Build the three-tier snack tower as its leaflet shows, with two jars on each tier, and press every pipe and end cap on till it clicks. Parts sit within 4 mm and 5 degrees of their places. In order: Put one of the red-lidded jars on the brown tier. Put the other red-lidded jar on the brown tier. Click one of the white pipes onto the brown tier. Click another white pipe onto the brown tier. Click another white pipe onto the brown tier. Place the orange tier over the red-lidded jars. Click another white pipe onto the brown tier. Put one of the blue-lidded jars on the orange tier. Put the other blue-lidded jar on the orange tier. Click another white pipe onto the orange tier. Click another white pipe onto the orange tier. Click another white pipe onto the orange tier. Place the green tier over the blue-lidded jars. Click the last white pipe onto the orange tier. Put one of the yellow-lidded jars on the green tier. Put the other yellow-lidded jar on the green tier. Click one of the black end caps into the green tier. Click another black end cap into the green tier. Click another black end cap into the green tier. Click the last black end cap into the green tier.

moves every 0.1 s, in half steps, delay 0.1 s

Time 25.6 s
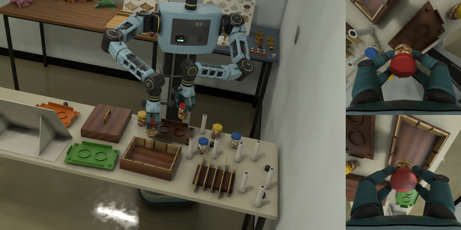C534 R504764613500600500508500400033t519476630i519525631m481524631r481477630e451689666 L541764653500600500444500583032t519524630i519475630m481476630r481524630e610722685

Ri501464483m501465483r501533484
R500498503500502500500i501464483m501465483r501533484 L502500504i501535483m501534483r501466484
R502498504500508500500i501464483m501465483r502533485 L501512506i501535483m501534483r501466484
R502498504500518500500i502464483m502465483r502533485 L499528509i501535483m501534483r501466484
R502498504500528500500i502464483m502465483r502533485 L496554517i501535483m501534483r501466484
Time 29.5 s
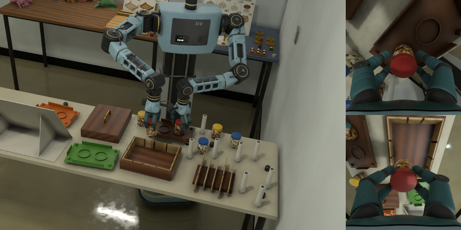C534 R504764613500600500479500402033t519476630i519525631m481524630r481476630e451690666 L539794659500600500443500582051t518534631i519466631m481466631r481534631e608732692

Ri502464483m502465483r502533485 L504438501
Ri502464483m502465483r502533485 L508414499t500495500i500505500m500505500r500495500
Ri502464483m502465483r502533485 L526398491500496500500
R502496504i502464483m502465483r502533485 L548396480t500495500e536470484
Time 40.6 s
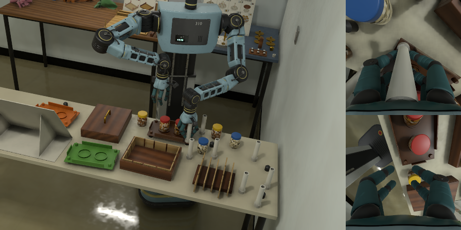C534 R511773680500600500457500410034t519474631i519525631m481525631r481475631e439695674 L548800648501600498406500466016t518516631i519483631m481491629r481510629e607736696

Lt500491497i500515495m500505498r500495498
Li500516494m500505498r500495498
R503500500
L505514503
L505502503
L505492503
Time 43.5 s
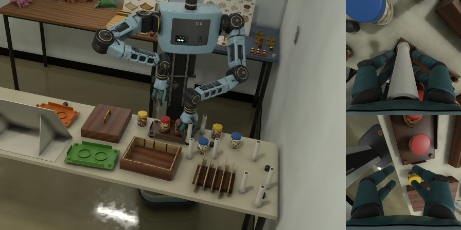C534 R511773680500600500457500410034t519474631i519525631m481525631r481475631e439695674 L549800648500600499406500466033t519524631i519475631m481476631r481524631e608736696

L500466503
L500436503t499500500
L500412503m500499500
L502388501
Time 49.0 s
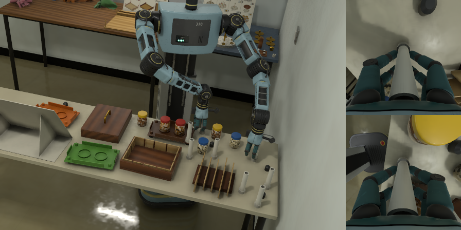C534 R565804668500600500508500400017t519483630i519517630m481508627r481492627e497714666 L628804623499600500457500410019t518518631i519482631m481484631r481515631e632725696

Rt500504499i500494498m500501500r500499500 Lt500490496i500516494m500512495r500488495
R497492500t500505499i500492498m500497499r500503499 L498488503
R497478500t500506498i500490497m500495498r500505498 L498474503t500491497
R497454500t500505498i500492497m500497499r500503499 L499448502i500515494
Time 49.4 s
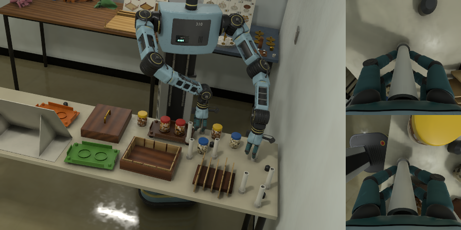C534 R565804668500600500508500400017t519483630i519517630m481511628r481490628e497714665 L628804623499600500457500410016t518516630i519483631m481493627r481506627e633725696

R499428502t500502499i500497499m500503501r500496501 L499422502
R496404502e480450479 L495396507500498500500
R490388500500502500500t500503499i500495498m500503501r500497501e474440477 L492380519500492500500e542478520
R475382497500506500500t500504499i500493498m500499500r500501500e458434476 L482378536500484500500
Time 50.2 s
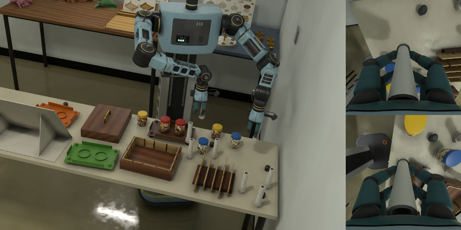C534 R560776667501600500504500400017t519483630i519516630m481509628r481491628e486699659 L624775630500600498468498405016t518516630i519484631m481493627r481506627e646720705

R378460478502510501500t500509498i500487496m500496499r500504499e384468512 L414448596503466502500
R376476479502510501500t500509497r500504499e382474522 L404458592502466501500
R374490478500510503500e383476531 L396468589502468501500
R371502478500510503500 L389476581503468502500e488510489
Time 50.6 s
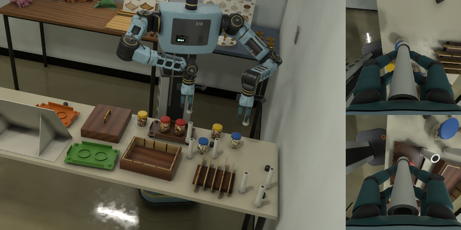C534 R541768663501600500499500400016t519484630i519516630m481507627r481494627e466693660 L611765645500600498487498401016t518516630i519484631m481493627r481506627e650720711

R371512478500510503500 L383484577503468502500e484500474
R374524478500510503500 L377492568503466502500e475494458
R378538478502510501500 L373498560503466502500e461498448
R384554480502510501500t500506498i500488495m500499499r500501499 L370508550503468502500e448500439
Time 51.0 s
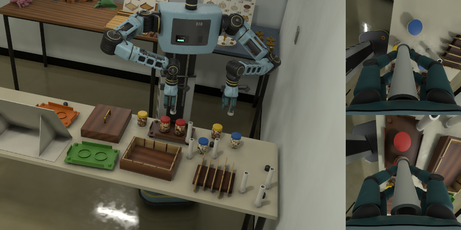C534 R521769659501600500493500400016t519484630i519516630m481507627r481494627e448691668 L592762657500600499505499400016t518516630i519484631m481493627r481506627e648721709

R395568483502510501500t500503499i500493497m500503501r500497501 L368516542502468501500e432510437
R412582487499510502500t500502500i500494498m500504502r500495502 L369530533502468501500e423508436
R434590490499510502500t500504499i500493498m500502501r500498501 L374544524502466501500e413518446
R457584495499510502500t500506498i500491497m500499500r500501500 L386562513502468501500
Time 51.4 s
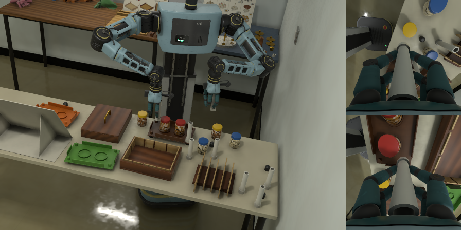C534 R501781655501600501487501401017t519483631i519516630m481510628r481491628e435695678 L568765665500600500526500403016t518516630i519484631m481493627r481506627e635723696

R477570498499508502500t500507498i500490497m500497499r500503499 L402584507500468503500
R489548502t500508498i500489496m500496498r500504498 L429600504499468502500
R498524503t500508497i500487495m500495498r500505498 L457608502499468502500
R502508504498502499500t500508497i500486495 L481600503499470502500
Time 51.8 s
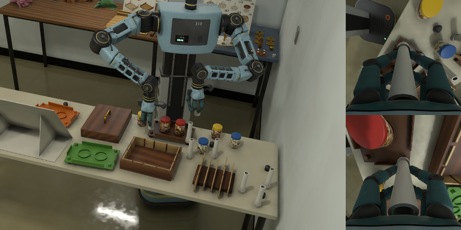C534 R497792654500600501483501402016t519484630i519516630m481508628r481493628e436698678 L554777666500600501541500409016t518516630i519484631m481493627r481506627e625727694

R503500502t500505498i500491497m500501500r500499500 L493582503498474503500
Rt500502499i500494498m500504501r500495501 L500556503498480503500
hold
Rm500503501r500497501
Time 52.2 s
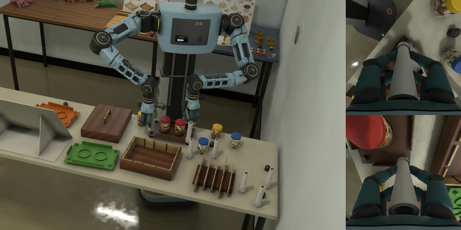C534 R497793655500600500482500402017t519483630i519516630m481509628r481491628e436698678 L551792666500600500555500417016t518516630i519484631m481493627r481506627e621733697

Rt500504499i500495498
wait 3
L502500501
R503498502 L504500501
R505498503
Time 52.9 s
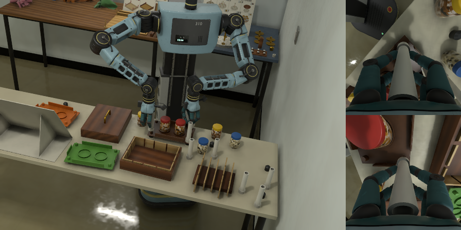C534 R497793654500600500482500402017t519483630i519517630m481511629r481489629e436698678 L551793666499600500556500417016t518516630i519484631m481493627r481506627e621733698

hold
hold
hold
R502500501498500499500 L502504501500500497500
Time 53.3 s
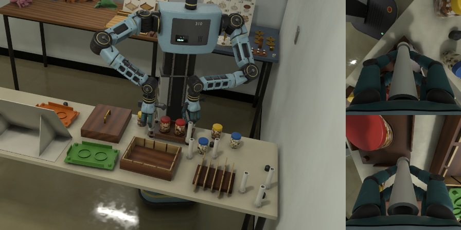C534 R498793655500600500482500402017t519483630i519517630m481511629r481489629e436699678 L552793665499600500556500417016t518516630i519484631m481493627r481506627e622733698

R503504500498500496500 L502510501
R503510500 L500516500
R502516501 L499518502
R502520501 L500520503
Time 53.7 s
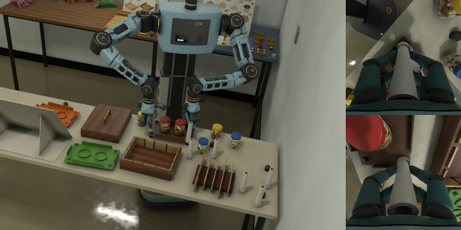C534 R498794654502600500482500402017t519483630i519517630m481511629r481489629e436699678 L552794665500600500556500417016t518516630i519484631m481493627r481506627e621733698

R500520503 L500520503
L500514503
R500506503
hold
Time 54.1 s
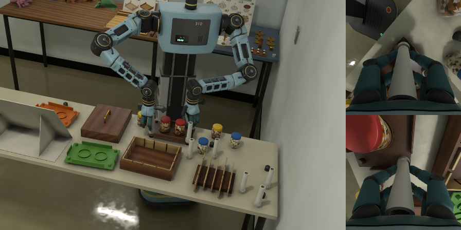C534 R498798654502600500482500402017t519483630i519517630m481511629r481489629e437701678 L552798665500600500556500417016t518516630i519484631m481493627r481506627e620734698

hold
L503500502
hold
R502506501 L502506501
R502516501 L502516501
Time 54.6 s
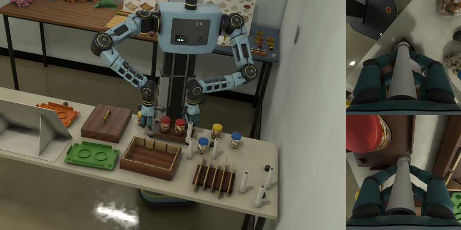C534 R498798654502600500482500402017t519483630i519517630m481511629r481489629e437701678 L552798665500600500556500417016t518516630i519484631m481493627r481506627e620734698

R500524503 L500526503
R500526503 L500528503
R500524503i500494498r500501500 L500524503
Rt500504499i500492498m500498500r500502500
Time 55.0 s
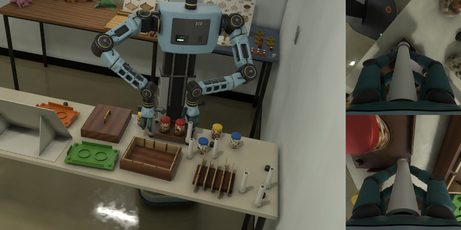C534 R498800654502600499482500402017t519483630i519516630m481511629r481489629e438702677 L552800665500600500556500417016t518516630i519484630m481493627r481506627e620735699

R500518503t500505499i500491498m500497499r500504499
Rt500506498i500489497m500495498r500505498
Rt500507498i500488496m500495498r500505498
Rt500508497i500487495m500495498r500505498
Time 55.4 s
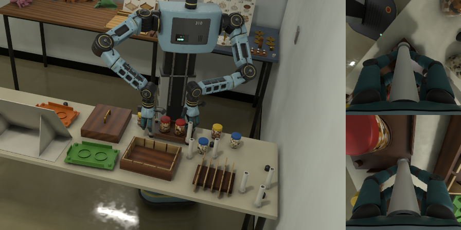C534 R498800654503600499482499402016t519484630i519517630m481508628r481492628e438702677 L552800665501600500556499417016t518517630i519485630m481493627r481506627e619735698

R500516503 L502518501
R500506503 L502508501
R500496503 L502496501
R500488503 L502488501
R500482503 L502484501
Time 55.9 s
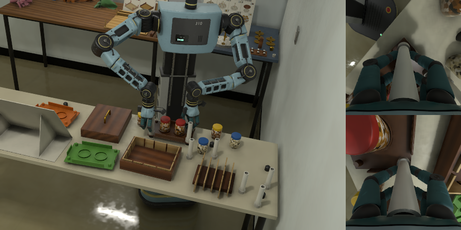C534 R498800654503600499482500402016t519485630i519516630m481507627r481494627e438702677 L552800665501600500556500417016t518517630i519484630m481493627r481506627e619735698

R500482503 L502484501
Rt500507498i500488496m500498499r500502499
Rt500508497i500487495m500497498r500503498 Lt501492498i500513496m500501500r500499500
Lt501491497i500514495m500503499r500497499
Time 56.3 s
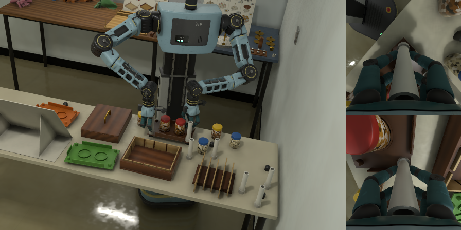C534 R498798654502600500482500402016t519484630i519516630m481507627r481494627e437701678 L552798665500600500556500417016t518517630i519484630m481493627r481506627e620734698

Rt500509497i500486495m500495498r500504498 Li500515495
L500498503i500516494
R500502503 L500504503
R502512504 L502512504
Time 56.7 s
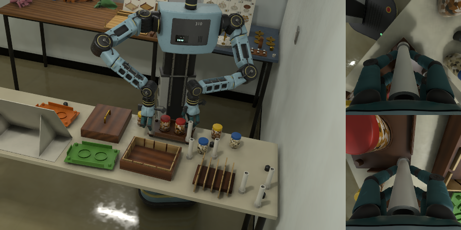C534 R498798654502600500482500402016t519484630i519516630m481506627r481494627e437701678 L552798665500600500556500417016t519516631i519484631m481493627r481506627e620734698

R502516504t500505498i500493497m500498499r500502499 L502516504t500495498i500508497m500502499r500498499
Rt500500499i500500499m500501500r500501500 Lt499500500i500499500m500499500r500501500
Rt500498500i500502500m500502500r500498500 Lt500502500i500498500m500498500r500502500
Rt500496500i500504500m500504500r500496500 Lt500504500i500496500m500496500r500504500
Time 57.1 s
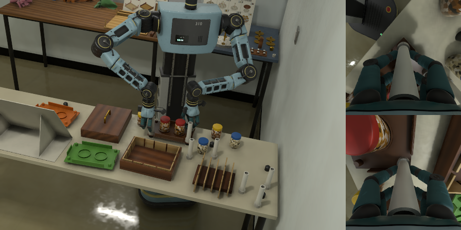C534 R498800654502600500482500402017t519484630i519517630m481507627r481493627e438702678 L552800665500600500556500417018t519517631i519483631m481493628r481507628e620735699

Rt500492500i500508500m500511501r500488501 L502504501t500508500i500492500m500489502r500512502
Rt500493501i500508501m500513503r500486503 Lt500508500m500487503r500514503
Ri500504501m500512503r500488503 Lt500504500i500495500m500488503r500512503
Rm500508502r500492502 Lm500492502r500508502
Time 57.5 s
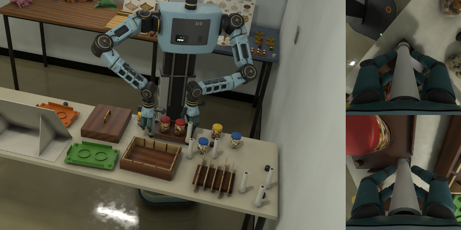C534 R498800654502600499482500402031t519477630i519524631m481516628r481484628e438702678 L552800665500600500556500417029t519523631i519478631m481484629r481516629e620735699

Rm500505501r500495501 Lt500502501m500495501r500505501
Rm500503501r500497501 Li500496501
L502500501t500503501
R499498502 L502498501i500496501
R499486502m500501500r500499500 L502490501i500495501m500499500r500501500
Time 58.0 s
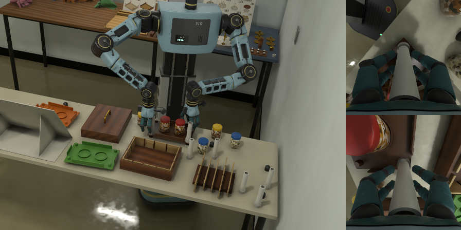C534 R498800654502600499482500402034t519475631i519525631m481524631r481476631e437702678 L551800665500600500556500417030t519524631i519477631m481476631r481524631e620735699

R500472503e497482498 L502476501t500504501
R502448501 L502454501t500501500i500498500
R503420502 L500428503t500499500i500501500
R503396502 L502406504
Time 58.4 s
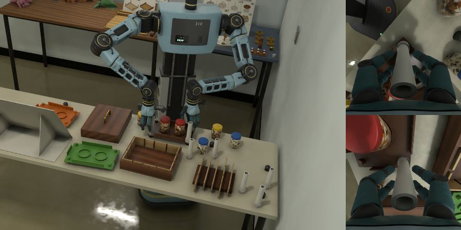C534 R498795654502600499482500402034t519475631i519525631m481525631r481475631e435698678 L552795665500600500556499417037t519527632i519473631m481475631r481525631e621733698

R502376504 L500390503
R484378499 L510386502
R455396488 L527394504
R420424475502496501500t500488500i500512500m500512500r500488500 L555414509501496498500e549462493
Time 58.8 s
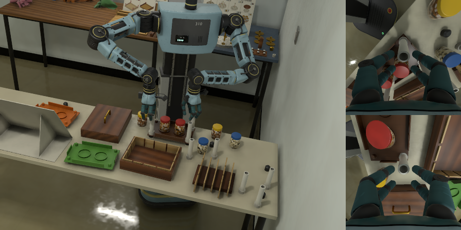C534 R497778654502600499482499402034t519475631i519525631m481525631r481475631e431693682 L552780665500600499556499417035t519525631i519474631m481475631r481525631e622730695

R394450467500488503500t500476500i500523500m500524500r500477500 L584440512501490498500
R378470461500480503500t500467500i500533500m500534500r500467500 L609462515501482498500
R369486460500472503500t500472500i500529500m500528500r500471500 L622476517503474500500
R374504461499466504500i500521499m500521499r500478499 L623486516503470500500
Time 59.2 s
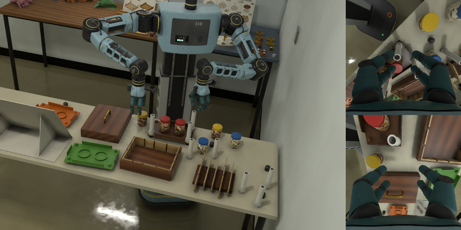C534 R482768649502600499487500401076t519453632i519545632m481545632r481455632e423689693 L563768667500600499560499420035t519525631i519474631m481475631r481525631e633725697

R386524464499462504500t500491499 L617492514501468498500
R412540472501464506500i500505499 L598498513501468498500
R443546484501468506500 L576506509501472498500
R470540491500476503500 L549508507501480498500
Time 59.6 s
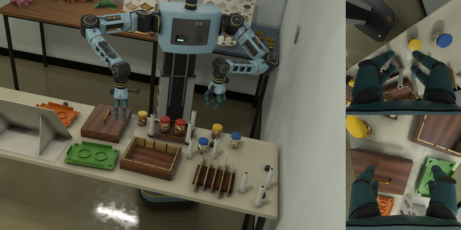C534 R462771642501600500509500400112t519434631i519565631m481566631r481434631e419690700 L583766669500600499575500433035t519525631i519474631m481475631r481525631e650720709

L527508504
hold
L505500503500498500500
R499500504499500502500 L502500504
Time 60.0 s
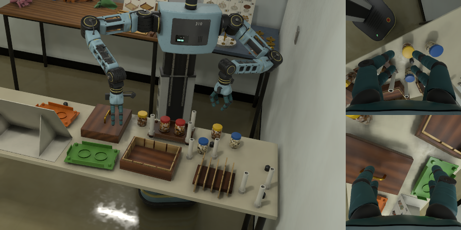C534 R459775641500600500518500402112t519434631i519565631m481566631r481433631e420690700 L588768669501600500579500438035t519525631i519474631m481475631r481525631e651719712

hold
L500500503
hold
B504501494
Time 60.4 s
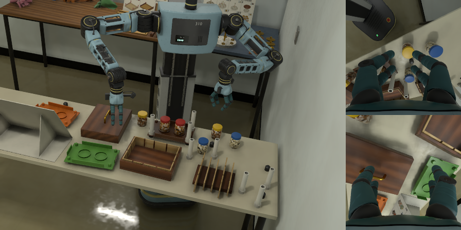C534 R459776642500600500518500402112t519434631i519565631m481566631r481433631e420690700 L588768670500600500579500439035t519525631i519474631m481475631r481525631e652719712

R502498501 B510502482
B517504469
B523505458
B529507447
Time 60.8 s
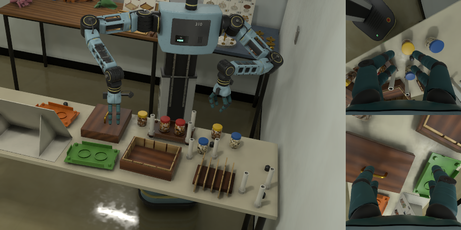C534 R455775642500600500513500401112t519434631i519565631m481566631r481433631e419690702 L586767664500600500576499435035t519525631i519474631m481475631r481525631e651719703

B535507437
B539508430
B542508425
B543508421
